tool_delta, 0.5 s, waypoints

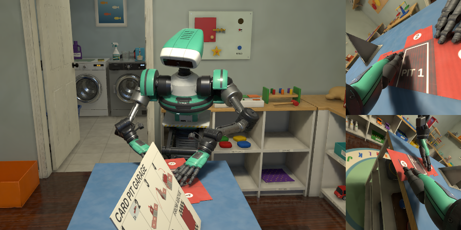R -120 630 1431, 8 99 -7, 82 -11 -56, 31, tips 55 104 74, 27 144 96, 4 156 99, -18 145 97, -39 121 88. L 73 631 1273, -7 99 -9, 69 11 72, 31, tips 55 -104 75, 27 -144 96, 4 -156 99, -18 -145 97, -39 -121 88. Camera 1366, 0 26 97, 100 0 0

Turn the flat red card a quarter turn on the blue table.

R487444498503502493485t500500499i500498502m502491509r500500501l499502498 L518593494497503513484t500500500i500500500m500511511r500500500l500498497
